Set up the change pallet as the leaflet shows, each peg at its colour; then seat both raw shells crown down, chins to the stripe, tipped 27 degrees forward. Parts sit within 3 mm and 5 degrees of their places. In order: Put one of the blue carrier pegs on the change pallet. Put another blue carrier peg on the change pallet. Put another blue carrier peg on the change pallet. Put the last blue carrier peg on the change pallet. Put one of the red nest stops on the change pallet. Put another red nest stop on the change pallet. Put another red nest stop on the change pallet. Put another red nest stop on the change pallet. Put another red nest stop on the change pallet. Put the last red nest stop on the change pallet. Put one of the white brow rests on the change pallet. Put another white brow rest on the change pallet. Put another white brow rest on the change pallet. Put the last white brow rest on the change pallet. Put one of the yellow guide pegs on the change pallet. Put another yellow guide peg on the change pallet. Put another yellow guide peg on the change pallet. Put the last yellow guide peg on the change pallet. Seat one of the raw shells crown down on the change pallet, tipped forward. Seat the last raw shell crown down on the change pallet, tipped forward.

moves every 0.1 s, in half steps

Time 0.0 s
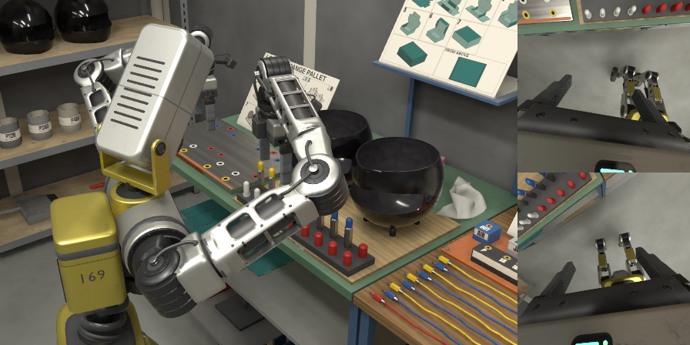C528 R505647537500600500533500406110e522620473 L462652618500600500533500406110e394621617

hold
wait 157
R504500476500502497500e501484469
R511500449501506494500e499466434
R515498419501510492500e495454402
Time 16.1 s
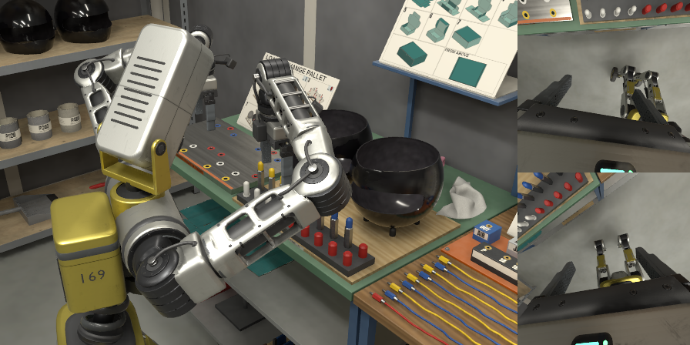C528 R506647532502600500531499405110e522617466 L462652618500600500533500406110e394621617

R518498402501512489500e486450384
R519500394500512487500e482464380
R520500393500512487500e485490387
R525500392500512487500e486506391
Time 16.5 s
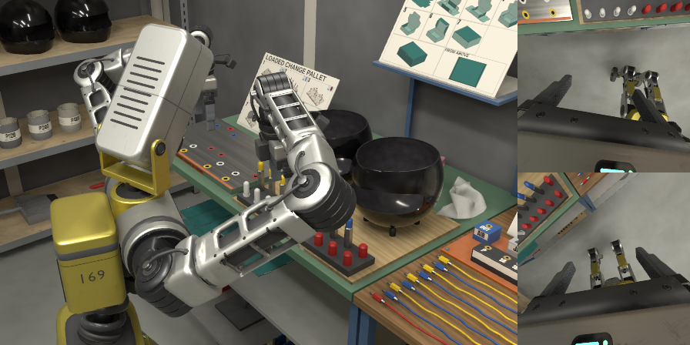C528 R510647510511599501523498403110e519610442 L462652618500600500533500406110e394621617

R527498392500512487500e474504389
R527498392500512487500e467510393
R529498394499512488500e469526399
R534498394499514488500e462530403
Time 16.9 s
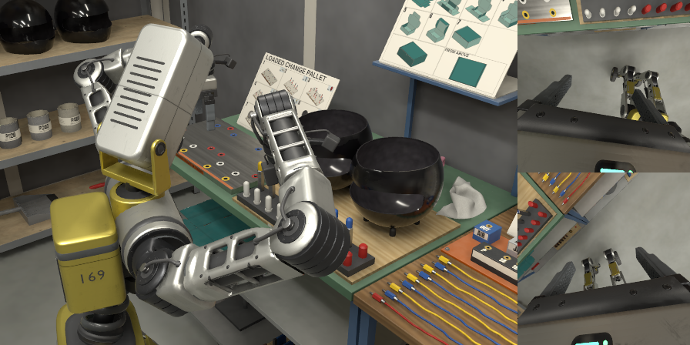C528 R516647487521598500514497401110e513613419 L462652618500600500533500406110e394621617

R537498395500514487500e454532406
R537498395500512487500e457544412
R541498397500512487500
R544498397500514487500
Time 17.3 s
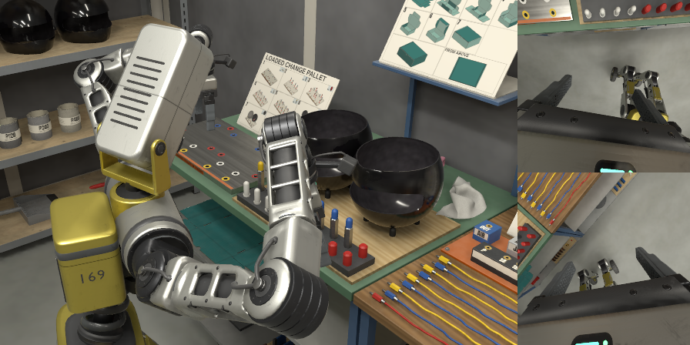C528 R524647465529596499504497400110e504623400 L462652618500600500533500406110e394621617

R547498397499514486500
R548498399499512486500e456556448
R551498399500512487500e447546452
R553496400500514487500e452542461
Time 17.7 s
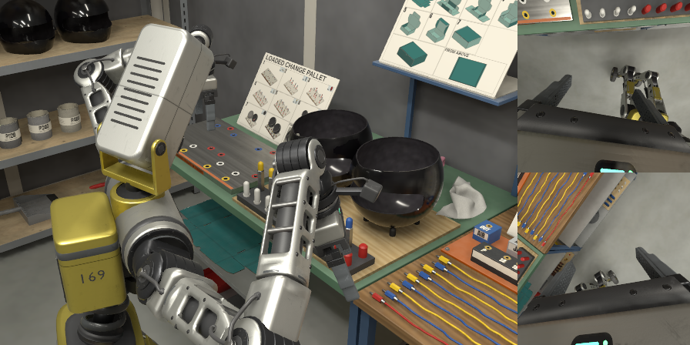C528 R533647443538592496495498400110e494635388 L462652618500600500533500406110e394621617

R555496401499514486500e461544470
R556498403499514486500e474546480
R554498407500512487500e485546487
R545498421500510490500
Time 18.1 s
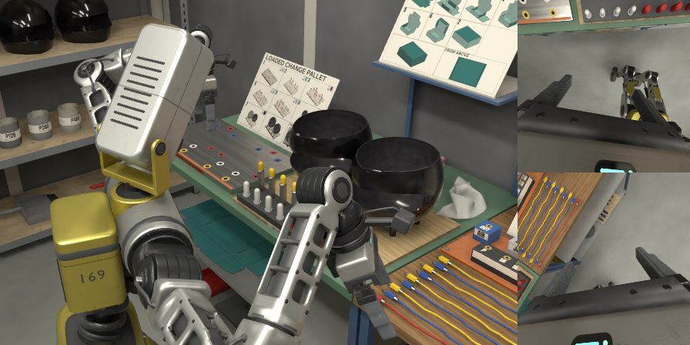C528 R545647423546589493485500401110e488646383 L462652618500600500533500406110e394621617

R533498441498508491500
R518496468
hold
R502498499
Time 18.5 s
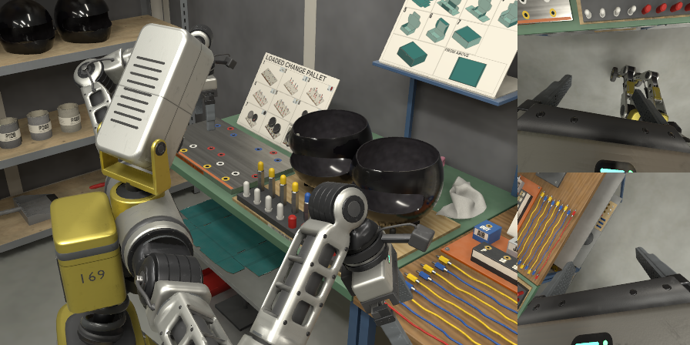C528 R549646415549587492482500402110e487649382 L462652618500600500533500406110e394621617

hold
hold
R500500500500502500500
L500502500
L500504503499496498500
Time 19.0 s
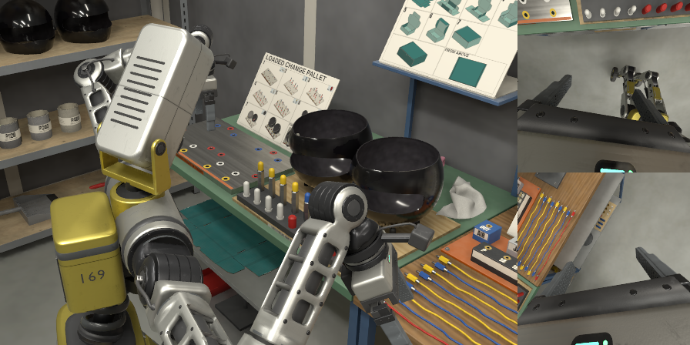C528 R549646415549587491481500402110e487649382 L462652618500600500533500406110e394621617

L501508504498494497500
L501514504496492495500
L502518506495490494500
L505522506491488492500
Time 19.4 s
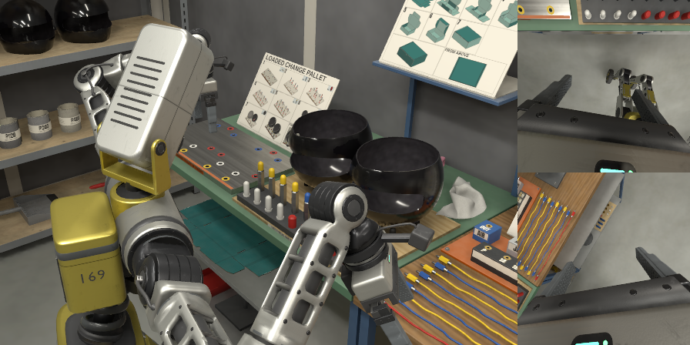C528 R549646415549587491481500402110e487649382 L462655619504600496540495408110e393626619

L507526505491486492500
L511530504491484492500
L517532499488484491500e501544514
L523536494487486490500e509554518
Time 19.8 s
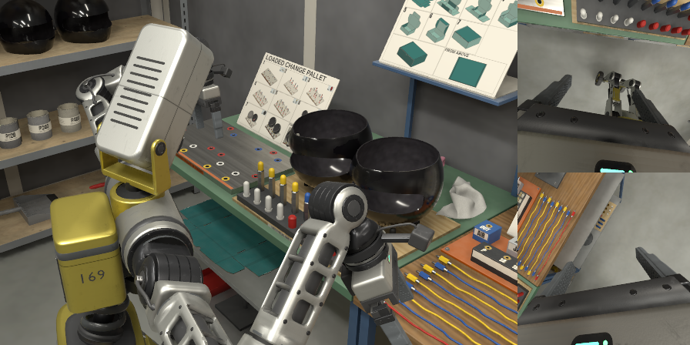C528 R549646415549587491481500402110e487649382 L465662619511599489549485414110e392634622

L531538491487486490500e516560520
L540536484488486491500e523554520
L547534476488488491500e532550521
L554530468488492491500e540550519
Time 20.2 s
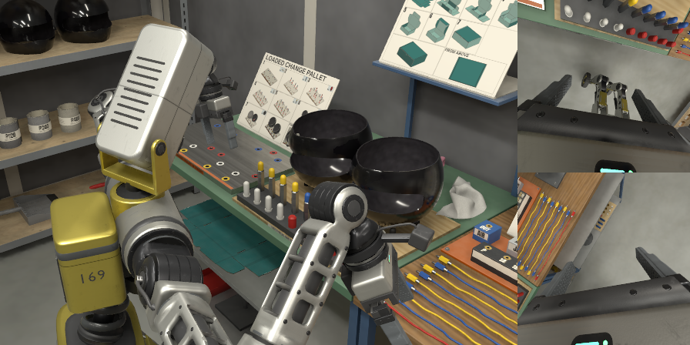C528 R549646415549587491481500402110e487649382 L474669615519596481555474421110e397646626

L560524460491494492500e553546519
Re500500500 L564522452492496493500e562538517
L569514446495498494500e566526517
L572506439498498494500e574516513
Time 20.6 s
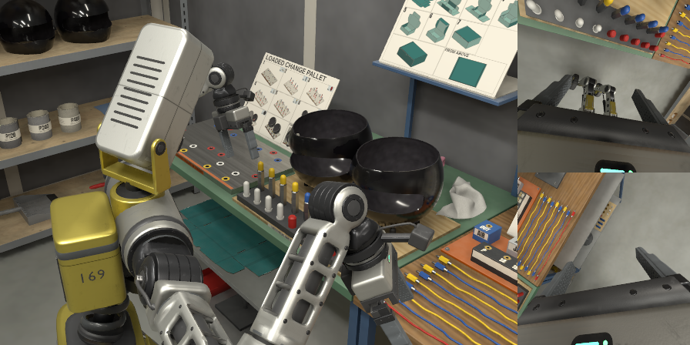C528 R549646415549587491481500402110e487649382 L488673604524594477556467424110e410655630

Re502500499 L568502431501500494500e577504508
L566496428505502493500e578492505
Re502500499 L562490426508502494500e580480498
L556488426512502493500e578468492
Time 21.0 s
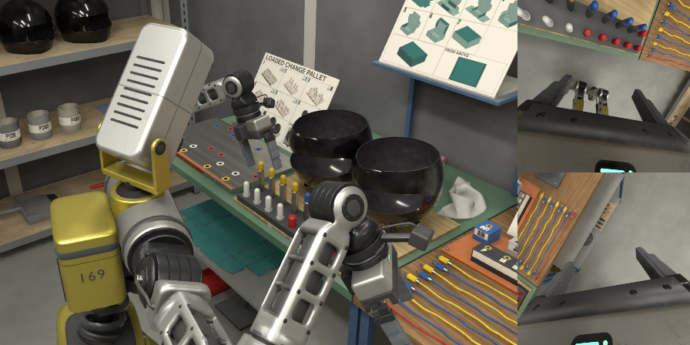C528 R549646415549587491481500402110e487649382 L502672589528594482554469422110e428653630

L548488429515502493500e573458489
L542486434517500492500e566448484
L534486440521500491500e561440477
R500498500 L529484447523500490500e553434474
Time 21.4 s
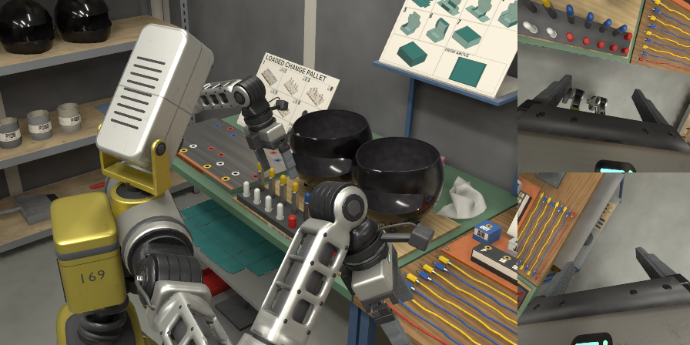C528 R549646415549587491481500402110e487649382 L510669575533594495552478418110e443642627

L525486455523498490500e546436471
L522488463524496489500e538434468
L518490471524494489500e531434465
L515488480524494489500e523436464
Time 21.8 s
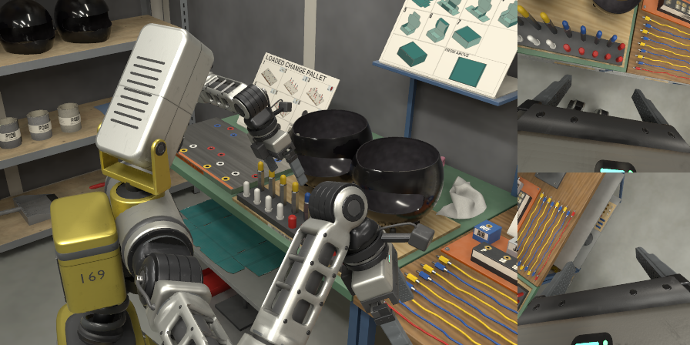C528 R549646415549587491481500402110e487649382 L514667568539591511554487417110e451628620

L515488486521494488500e516440465
L511488491520494490500e510446467
L509490495518494491500e505452468
L507490499517496489500e502458470
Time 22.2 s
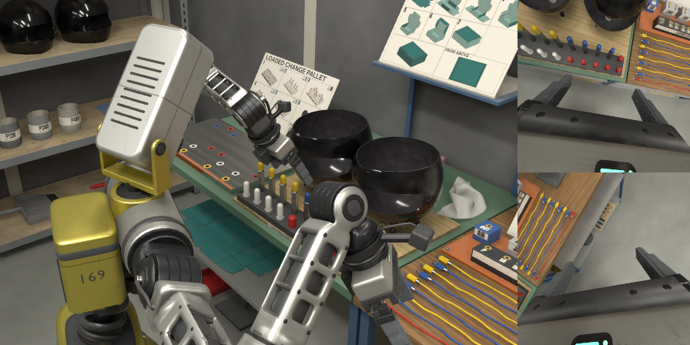C528 R549646415549587491481500402110e487649382 L517664566546584528557496418110e454616613

L506490501514496492500e500466477
L504492502511496494500e500472480
L502494503509496495500e499480486
L502496503
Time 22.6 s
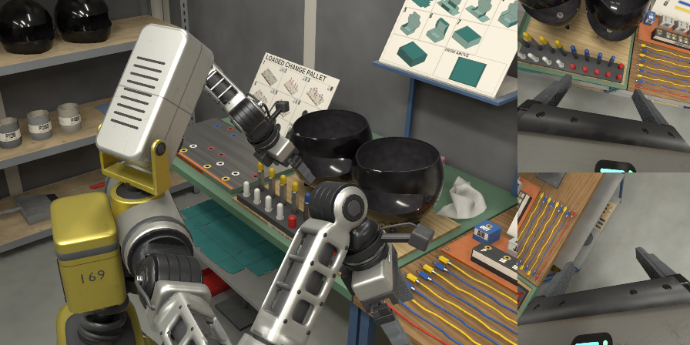C528 R549646415549587491481500402110e487649382 L518663566549580536559500419110e454610608

L501498502502500499500
hold
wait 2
B500500503
B499500510
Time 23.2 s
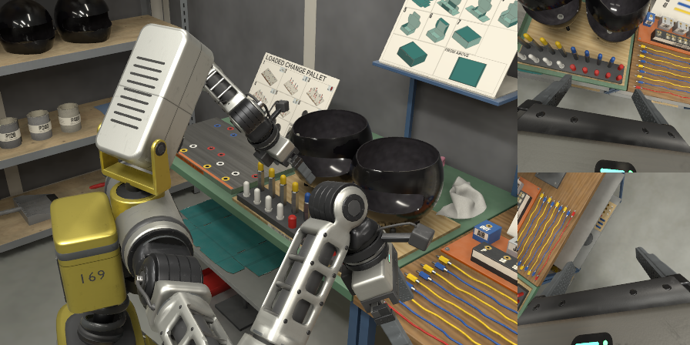C528 R549646415549587491481500402110e487649382 L518663567549579536559500419110e454610608

B499500520
B499500529
R501500502 B498500537
L498500501500498500500 B498500545
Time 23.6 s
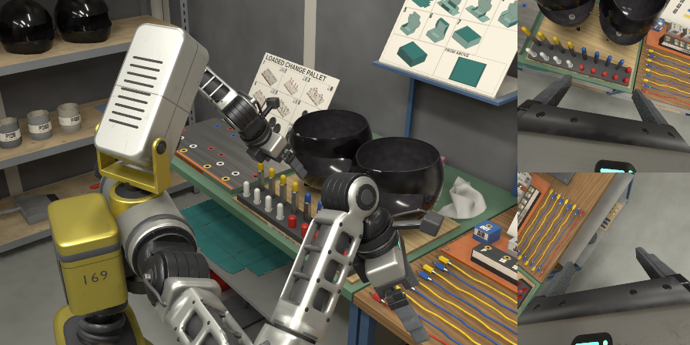C528 R554646423549587494488500401110e496649387 L513663572547579539564500423110e444610610

B497500553
R501500502 B497500559
B497500565
B497500571
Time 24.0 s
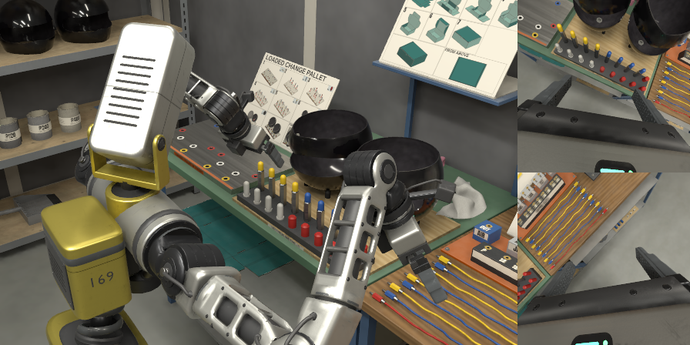C528 R564646444550587502504500400110e513648400 L499662585540579547576500435110e424610610

R501500502500498500500 B496499575
L498500501 B496499578
B496500581
R498500501 B496500583
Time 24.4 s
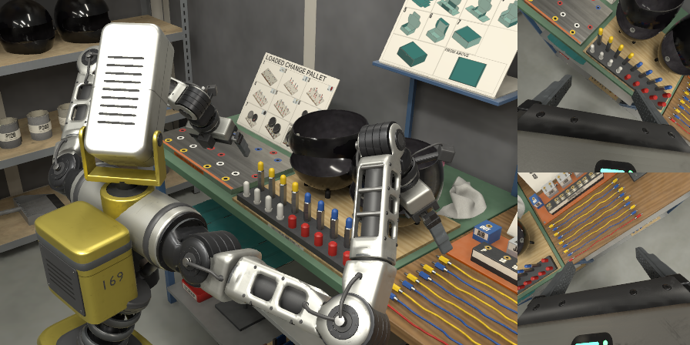C528 R572646475548587514527500404110e532648421 L476662597528579555589500454110e397610605

B496500584
B496499583
B496500581
B496500579
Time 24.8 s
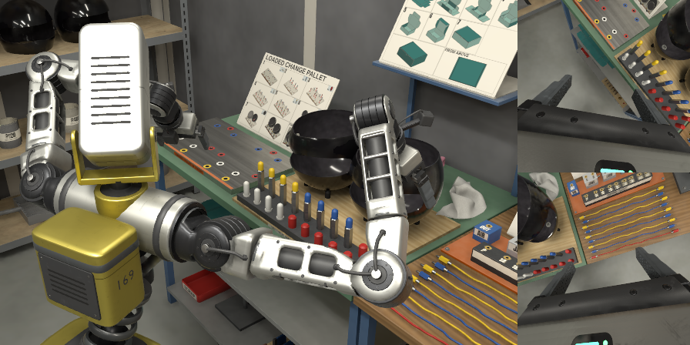C528 R571646511543587525550500413110e547648448 L449663605514579560597500478110e370610593

B497500576
B497499571
R502500499 B497500566
B497500560
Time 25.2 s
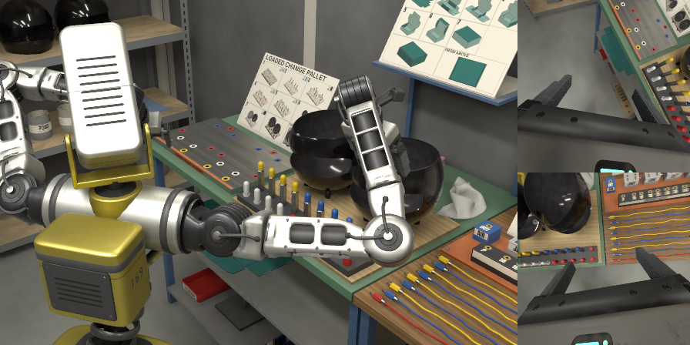C528 R563646545536587535570500428110e554648474 L421663607499579561600500502110e350610578

L500500500 B497500553
R502500499 B498500546
B498500538
L501500502 B498500530
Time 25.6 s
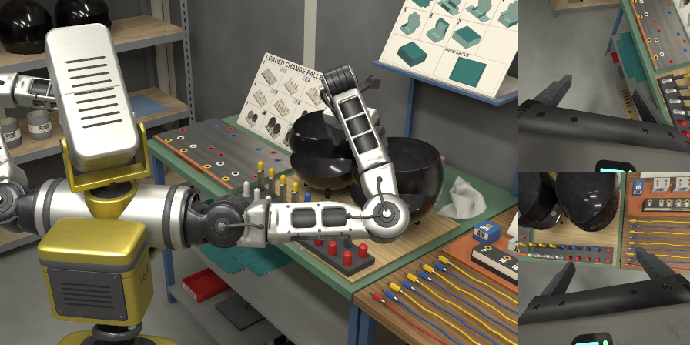C528 R554646563530587539579500439110e555648492 L405663604490579560599500516110e339610566

B499500521
R500500497 B500500512
R502500499500502500500 L503500500 B502500505
R502500499 B510500503
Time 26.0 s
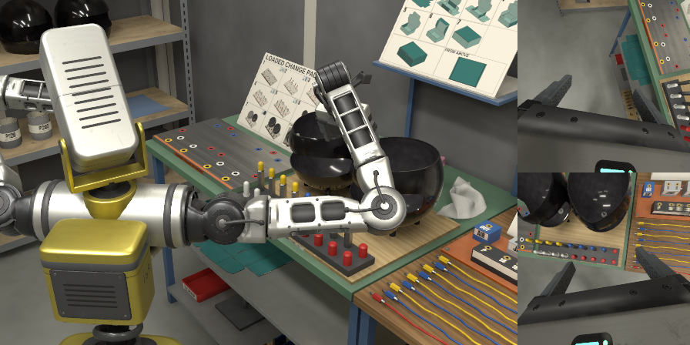C528 R551646568529587541581500442110e555649497 L401662603487579560598500521110e336610562

B522500506
B536500510
B547500514
L500502503 B556501517
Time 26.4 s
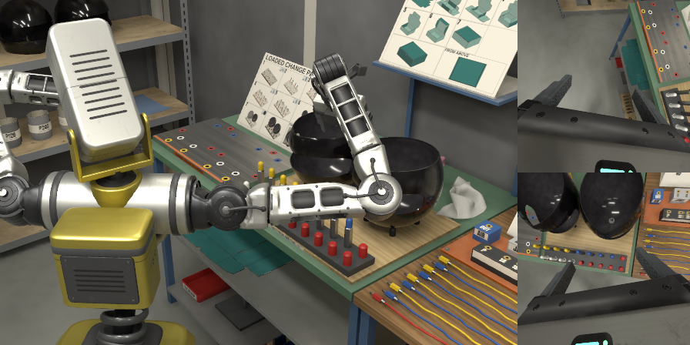C528 R550646584528587541583500444110e556649514 L399662616486579560597500523110e336610574

B561501518
B564501518
B562501518
B558501517
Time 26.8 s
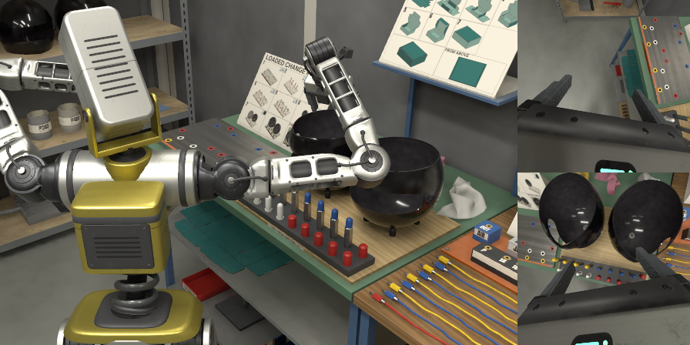C528 R547646618526587543586500448110e557649548 L394663641483579559596500528110e334610595

B551501515
B542501512
B530500509
B516500505
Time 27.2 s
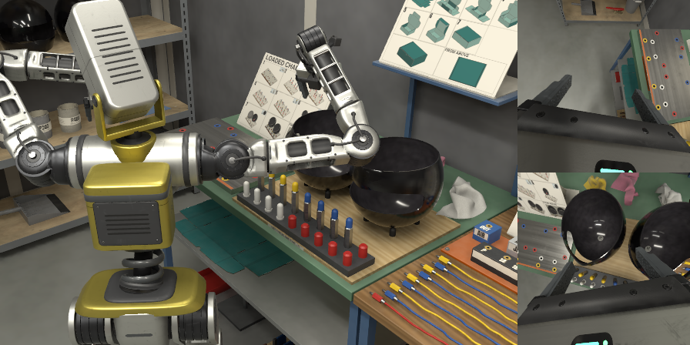C528 R544646642524587543588500452110e556649572 L390663659480579558595500532110e331610611

B505500501
B500500494
B500500485
B502500476
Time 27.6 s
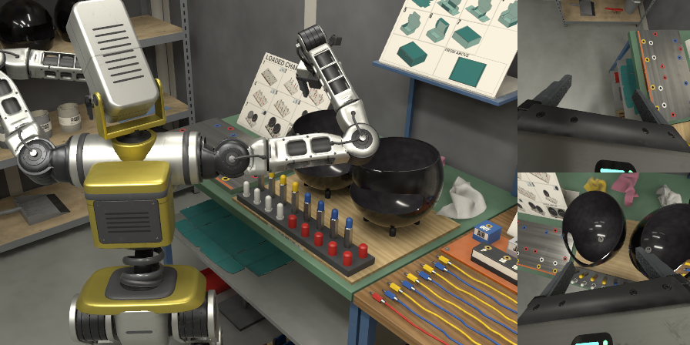C528 R545646640525587543587500450110e556649571 L392662660481579558595500530110e332610613

R502502499 L501500502500502500500 B504500469
B505500462
B505500454
B506500447
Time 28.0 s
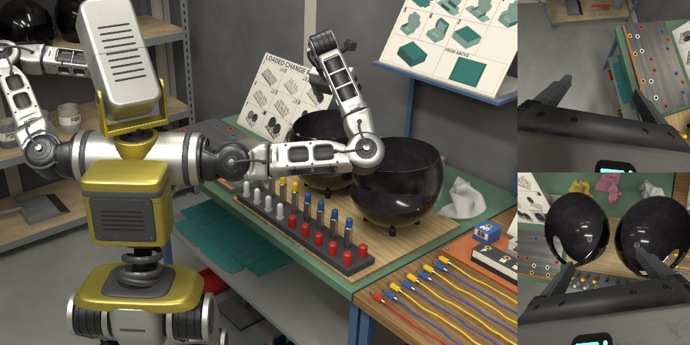C528 R554646628529587540581500441110e557649558 L404662666489579560598500519110e339610625

R502498499 L502500499 B507500441
B507499435
B507499430
L502500499 B507499425
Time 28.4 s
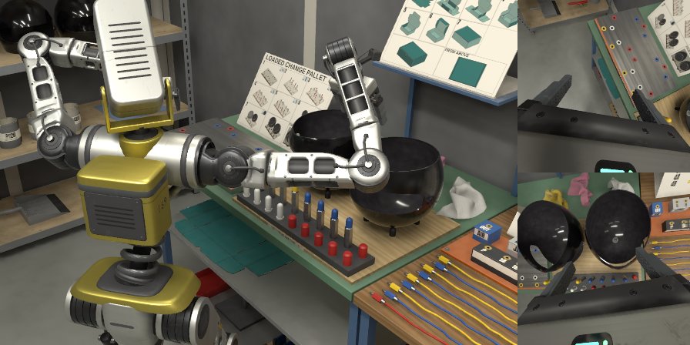C528 R566646605536587534568500427110e556649536 L426662671500579561600500500110e355610643

B508500422
B508500419
R500502500 B508500418
B509499416
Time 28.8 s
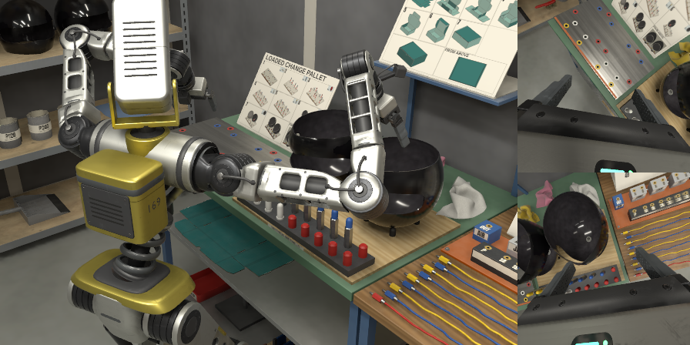C528 R574646578543587526551500414110e548649509 L450663671513579560598500479110e378610661

B509499416
R500500500 B509499416
B508499418
B508499420
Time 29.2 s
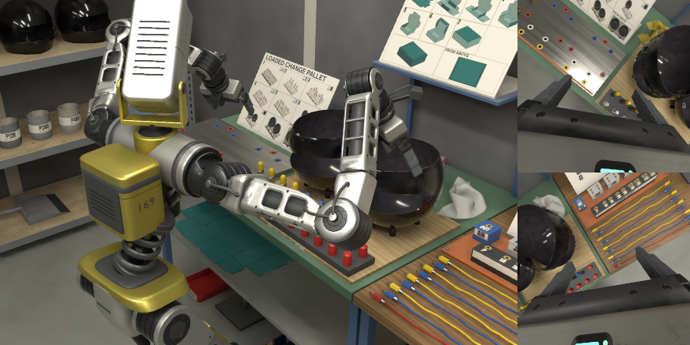C528 R576646540548587513525500403110e534649484 L483663664529579554588500453110e407610674

B508500423
B508500426
B507500431
B506499436
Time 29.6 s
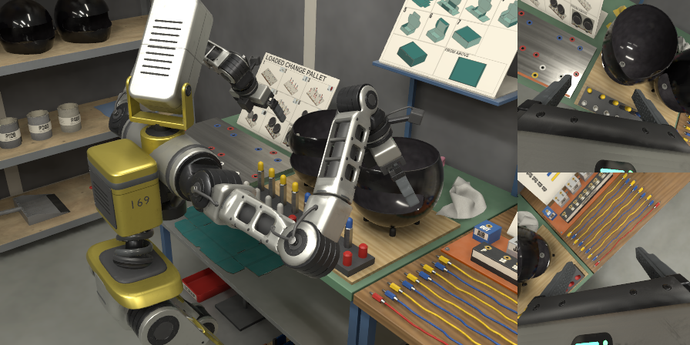C528 R569646511550587502503500400110e516649465 L506663652540579546576500434110e434610678

B506499442
B505500448
R501500502 B504500455
B504500462
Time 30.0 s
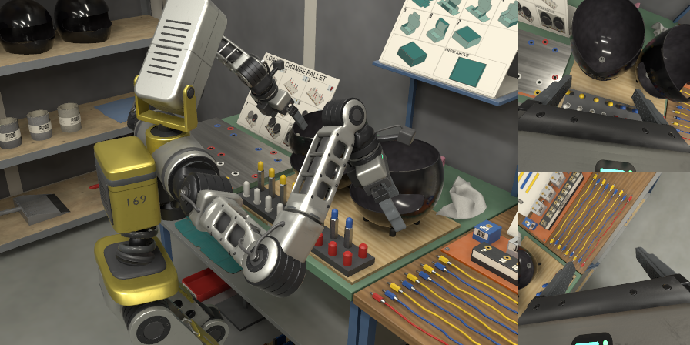C528 R560646491549587494488500401110e501649455 L520663640547579539564500423110e454610678

B503500470
R501500502 L501500502 B502500478
B501500487
R501500502 L497500502 B501500494
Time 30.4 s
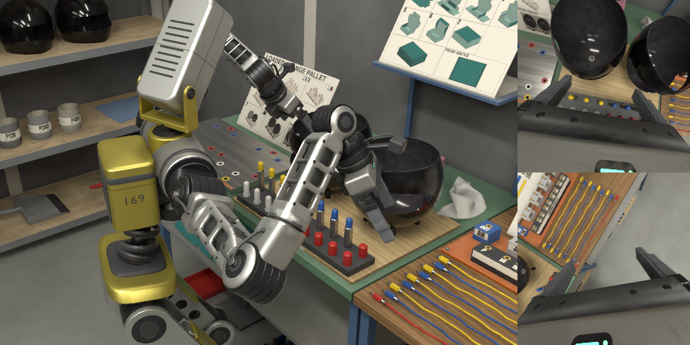C528 R556646483549587491481500402110e494649451 L526662635550579536559500419110e462610677

hold
hold
hold
hold
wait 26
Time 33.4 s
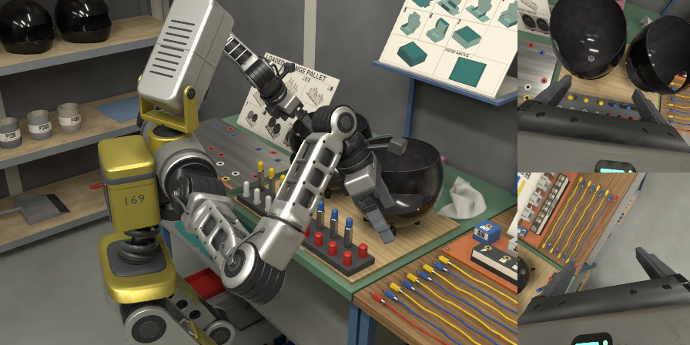C528 R556646483549587490480500402110e493649451 L526663635550579536558500419110e462610677

L506484488498500501460
L515472473497500505460
L532480447493500511460
L545500424490500516460
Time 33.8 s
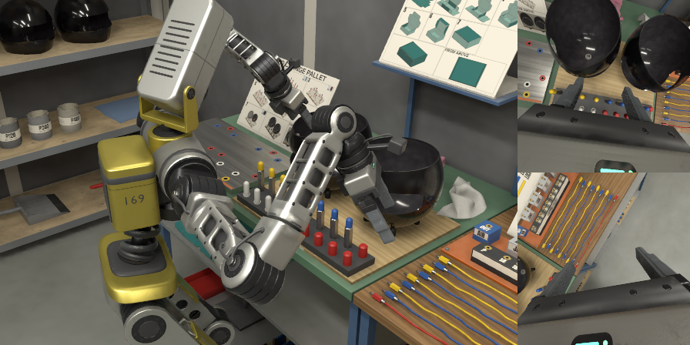C528 R556646483549587490480500402110e493649451 L528659631548581534559500419070e467608672

L551524412486500518466
L549542413486500518500e572514433
L547554417486500518500e568522434
L545562421485500517500e564534439
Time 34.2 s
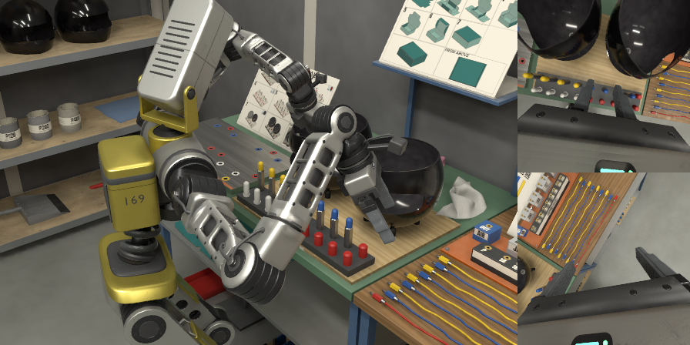C528 R556646483549587490480500402110e493649451 L540666610534590526559501419036e482611657

L542568424484500518500e562546443
L540572428485500520500e557552443
L540574431486500518500
L538578432485500517500
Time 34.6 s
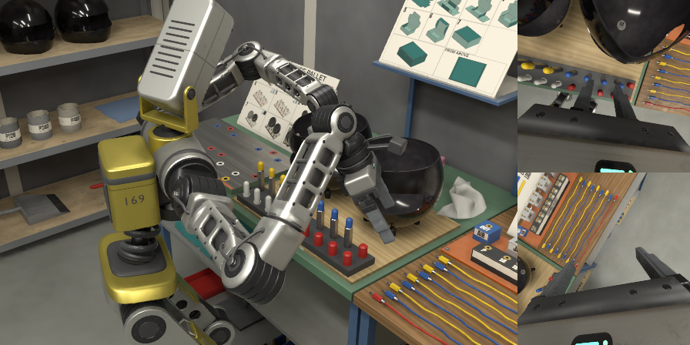C528 R556646483549587490480500402110e493649451 L547679596522596517559501419036e495621644

L535580437487500515500
L530580444488500514500
L522568460490502510500
L513552477494502505500
